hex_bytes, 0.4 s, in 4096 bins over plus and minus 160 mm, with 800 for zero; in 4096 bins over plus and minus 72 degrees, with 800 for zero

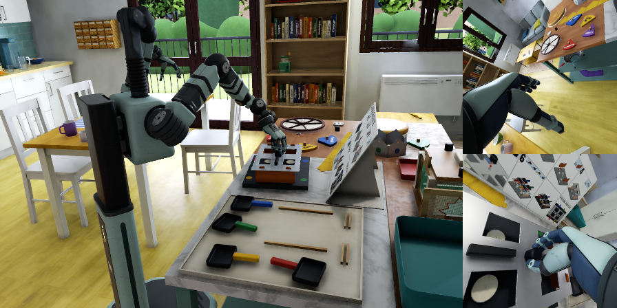R 161 567 1479, 0 100 0, 67 0 -74, 22, tips 12 21 104, 20 55 105, 5 55 105, -9 36 46. L -318 317 1913, 0 100 0, -86 0 -52, 81, tips 13 10 103, 18 -89 104, 3 -89 105, -11 -90 102. Base. Camera 1518, -2 36 93, 100 5 0

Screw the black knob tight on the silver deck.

7E68267F3800800800B077FA79980E80583E80780085180F800800800800800800800800800000800800800800800800800800800800800800800800800
